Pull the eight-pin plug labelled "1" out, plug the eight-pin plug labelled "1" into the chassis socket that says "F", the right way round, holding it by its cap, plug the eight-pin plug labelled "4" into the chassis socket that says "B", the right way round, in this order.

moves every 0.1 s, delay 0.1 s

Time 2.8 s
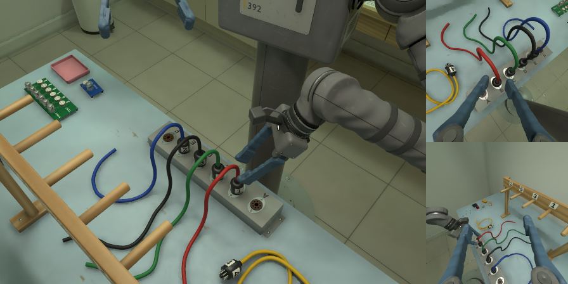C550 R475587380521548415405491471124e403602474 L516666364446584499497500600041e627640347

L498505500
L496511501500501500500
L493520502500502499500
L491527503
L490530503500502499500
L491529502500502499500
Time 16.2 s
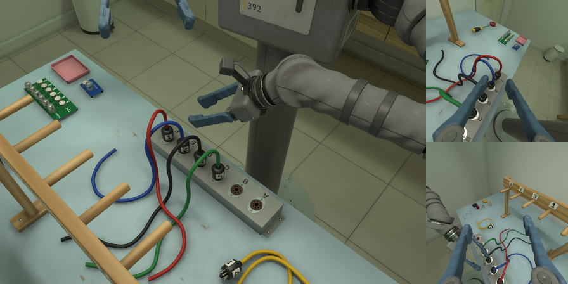C550 R475587380521548415405491471124e403602474 L494649389425557534536492593042e617604331

L523499449504497521500e568500525
L520503450504492521500e558512527
L518508452504487519500e549525529
L515513454504484516500e541534530
L513519455503482512500e531530526
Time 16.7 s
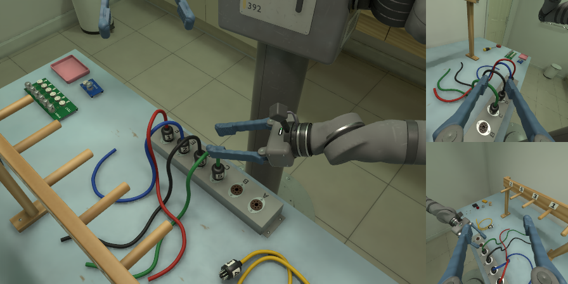C550 R475587380521548415405491471124e403602474 L502650368409532527527496596042e642610342

L510522457502480509500e519518517
L507521462501481505500e505496503
L505519468501482502500e496484493
L505518471500484499500e491480489
L505520471500483496500
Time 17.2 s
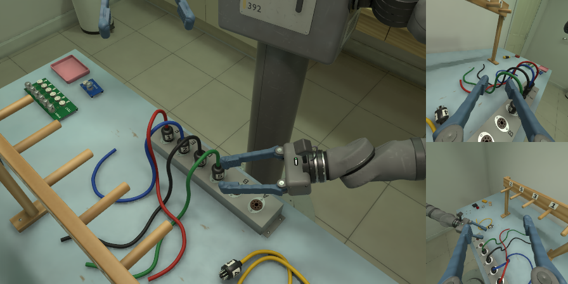C550 R475587380521548415405491472124e403602474 L505659353403525503502495600042e645611344

L506523469500482493500
L508524467501480491500
L510525467501479489500
L512524469502479488500
L514523471502479487500
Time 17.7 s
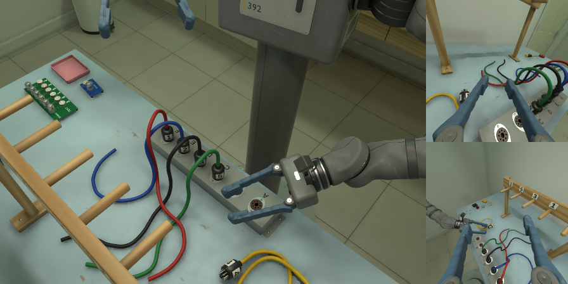C550 R475587380521548415405491472124e403602474 L508668340409536477474495596042e639605339

L516521473503480487500
L517520474503480487500
L516518477504481487500
L515516479504483489500
L512512484503486491500
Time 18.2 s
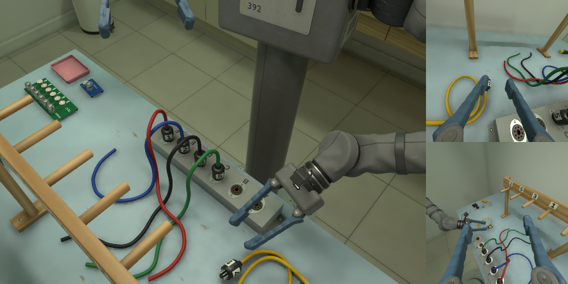C550 R475587380521548415405491472124e403602474 L514676329426552457448498586042e633603336

L509509488502490494500
L505505494501494496500
L502502497
hold
hold
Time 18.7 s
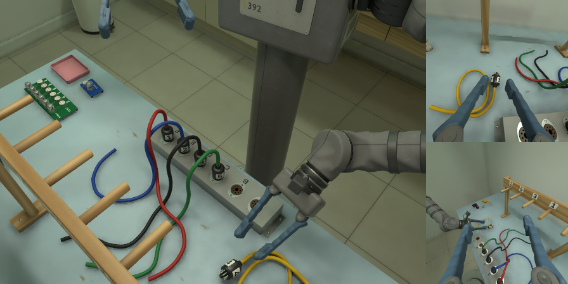C550 R475587380521548415405491471124e403602474 L517678326434557451441500581042e630603335

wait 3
L499504499
L497508497
L493516494
L489521492
L487525491
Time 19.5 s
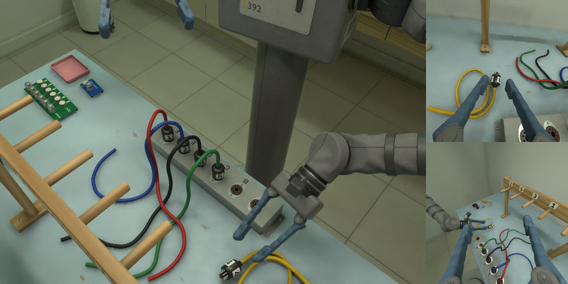C550 R475587380521548415405491472124e403602474 L515681324434557451441500580042e628605334

L487526491499500499500
L489524492
L491520493
L493515495
L495510496
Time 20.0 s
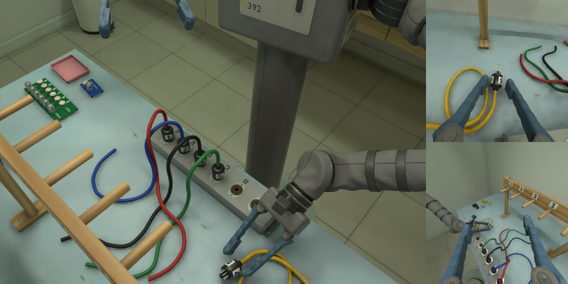C550 R475587380521548415405491472124e403602474 L510691321434557451441501580042e621610332

L497506498
L499504499
L499504499501500500460
L499504499501500500460
L499504499501500500460
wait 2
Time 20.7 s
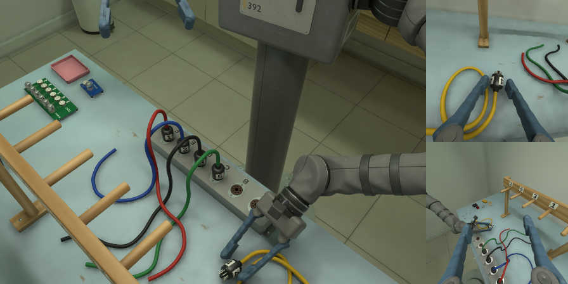C550 R475587380521548415405491472124e403602474 L510693320435557450440502580042e620611332

hold
L499504500501501501460
hold
hold
hold
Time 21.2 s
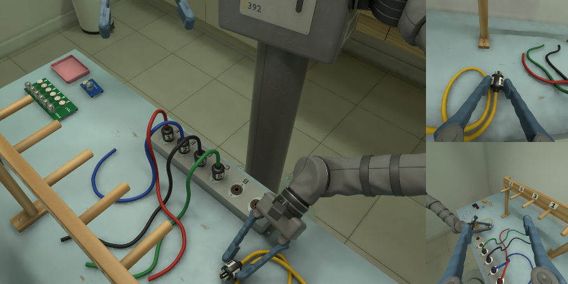C550 R475587380521548415405491472124e403602474 L510693320434556450441502580030e620611332

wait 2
L499498502
L499491502
L500477501501500500500
L501463500499500499500
L502455501497501496500
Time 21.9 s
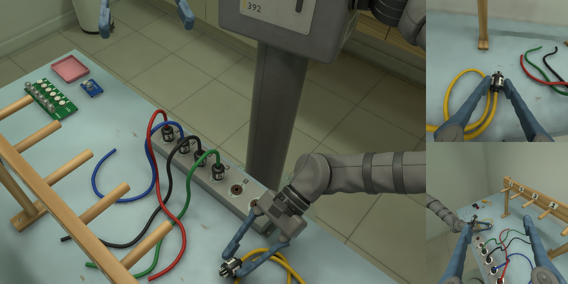C550 R475587380521548415405491471124e403602474 L510687320434557451441501581030e622607332

L503455502495502493500
L504462502492504489500e495465496
L506470503490505485500e490466495
L507477503489507482500e490472496
L508480504489509481500e494478498
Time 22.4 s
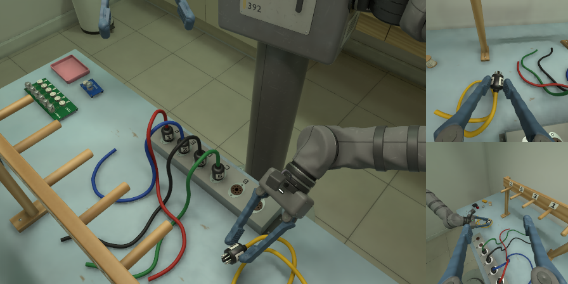C550 R475587380521548415405491471124e403602474 L511672321440561448447519583030e621594331

L508482504490511481500e496477499
L508483505492513481500e497473500
L508484505494513481500e500474502
L509484505495514481500e503477503
L509484505496515482500e503477504
